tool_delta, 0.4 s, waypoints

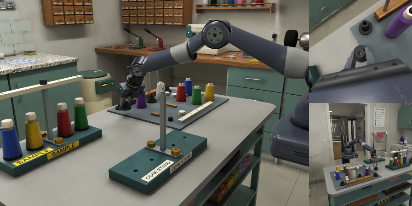R -138 403 1260, -34 83 44, 79 0 62, 30. Base. Camera 1274, 0 31 95, 100 1 0

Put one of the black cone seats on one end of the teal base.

R439388437507499489471 B500500500
